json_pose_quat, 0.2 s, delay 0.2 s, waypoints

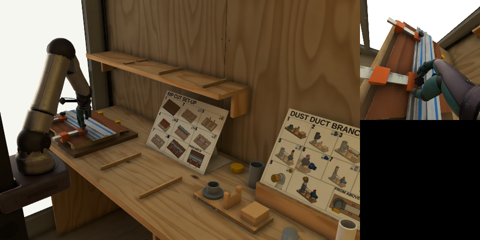R 433 381 101, 0 -2 -100, 34 94 -2, 44, tips 15 17 124, 24 76 125, 7 77 126, -10 40 66, -22 39 60. Base. Camera -333 -1229 811, 62 69 -37, 74 -67 -1
{"arm": {"position": [0.433, 0.381, 0.101], "rotation": [0.001, 0.172, 0.985, -0.009], "gripper": 0.044, "thumb": [0.015, 0.017, 0.124], "index": [0.024, 0.076, 0.125], "middle": [0.007, 0.077, 0.126], "ring": [-0.010, 0.040, 0.066], "little": [-0.022, 0.039, 0.060]}, "base": [0.000, 0.000, 0.000]}

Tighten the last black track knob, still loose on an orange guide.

{"arm": {"position": [0.437, 0.382, 0.103], "rotation": [-0.002, -0.133, 0.991, 0.000], "ring": [-0.010, 0.041, 0.065]}}
